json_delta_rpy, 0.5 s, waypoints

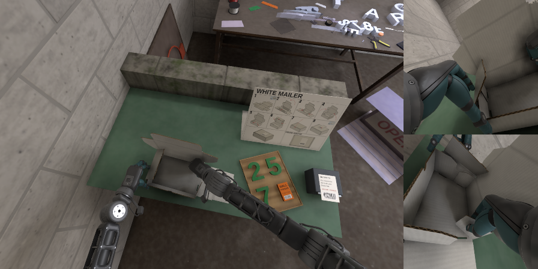R 406 -1 902, 18 -4 -98, 72 69 11, 0, tips 15 41 123, 17 52 126, 7 45 63, -10 43 55. L 412 228 956, 43 -23 -87, -88 14 -46, 75, tips 24 32 114, 18 -55 125, 4 -60 126, -10 -40 66. Base. Head -5 66. Camera 220 -5 1738, 41 -4 -91, -9 -100 0

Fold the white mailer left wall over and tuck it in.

{"right": {"position": {"x": -4.5, "y": -3.6, "z": -16.8}, "rotation": {"roll": -0.5, "pitch": 0.8, "yaw": 0.3}, "thumb": {"thumb_x": 6.1, "thumb_y": 33.4, "thumb_z": -18.7}, "index": {"index_x": 8.0, "index_y": -36.2, "index_z": -23.0}, "ring": {"ring_x": 0.0, "ring_y": 0.2, "ring_z": 0.3}}, "left": {"position": {"x": 18.6, "y": -7.4, "z": 0.5}, "rotation": {"roll": 0.1, "pitch": -0.1, "yaw": 0.0}, "grip": 0.75, "thumb": {"thumb_x": 3.5, "thumb_y": -1.1, "thumb_z": 1.0}, "index": {"index_x": 0.0, "index_y": 0.2, "index_z": -0.1}, "ring": {"ring_x": 0.0, "ring_y": 0.2, "ring_z": -0.5}}, "base": {"forward": 0.1, "left": 0.1, "turn_left": 0.0}}
